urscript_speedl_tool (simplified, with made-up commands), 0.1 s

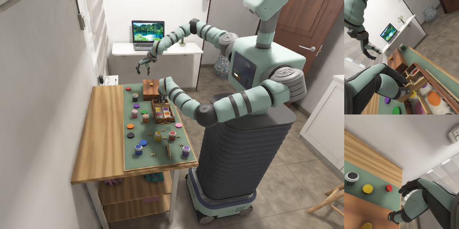R -158 548 1170, 0 100 0, -98 0 22, 50, tips 12 8 105, 20 71 105, 5 71 105. L -21 607 923, -5 100 7, 28 8 -96, 0, tips 13 -32 105, 21 -43 106, 5 -45 105. Base. Camera 695, 4 60 80, 100 -6 0

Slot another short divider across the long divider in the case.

right: speedl(in_tool([0.000, 0.000, 0.000, 0.00, 0.00, 0.00]), a=5)
right: rq_move(96)
right: set_thumb([0.000, 0.000, 0.000])
right: set_index([0.000, 0.000, 0.000])
right: set_middle([0.000, 0.000, 0.000])
left: speedl(in_tool([0.002, -0.001, 0.021, 0.00, 0.00, 0.00]), a=5)
left: rq_move(254)
left: set_thumb([0.000, 0.000, 0.000])
left: set_index([0.000, 0.000, 0.000])
left: set_middle([0.000, 0.000, 0.000])
set_base([0.000, 0.000, 0.00])
